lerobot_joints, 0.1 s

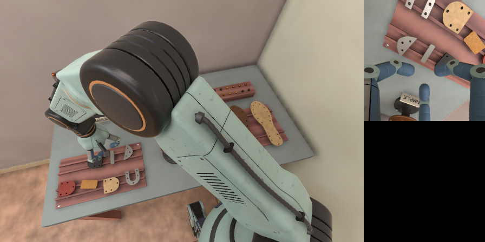R joints -48 40 91 -8 45 -36, 346 415 121, -1 -1 -100, 0 100 -1, 34, tips 0 -26 133, 22 13 132, -22 12 133. Torso joints 270. Base. Head -14 60. Camera 38 194 747, 49 -12 -86, -24 -97 0
{"j1.pos": -48.4, "j2.pos": 39.8, "j3.pos": 90.7, "j4.pos": -8.4, "j5.pos": 44.9, "j6.pos": -35.9, "grip.pos": 24, "thumb_x.pos": 0.0, "thumb_y.pos": -25.5, "thumb_z.pos": 132.7, "index_x.pos": 21.8, "index_y.pos": 12.6, "index_z.pos": 132.1, "middle_x.pos": -21.6, "middle_y.pos": 12.5, "middle_z.pos": 132.8, "t1.pos": 269.8, "forward.pos": 0.0, "left.pos": 0.0, "turn_left.pos": 0.0, "pan.pos": -14.1, "tilt.pos": 59.8}

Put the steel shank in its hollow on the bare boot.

{"j1.pos": -48.7, "j2.pos": 45.3, "j3.pos": 89.0, "j4.pos": -9.0, "j5.pos": 40.7, "j6.pos": -34.8, "grip.pos": 24, "thumb_x.pos": 0.0, "thumb_y.pos": -25.4, "thumb_z.pos": 132.7, "index_x.pos": 22.1, "index_y.pos": 12.6, "index_z.pos": 132.3, "middle_x.pos": -22.1, "middle_y.pos": 12.7, "middle_z.pos": 132.2, "t1.pos": 269.8, "forward.pos": -0.1, "left.pos": 0.0, "turn_left.pos": 0.0, "pan.pos": -14.1, "tilt.pos": 59.8}
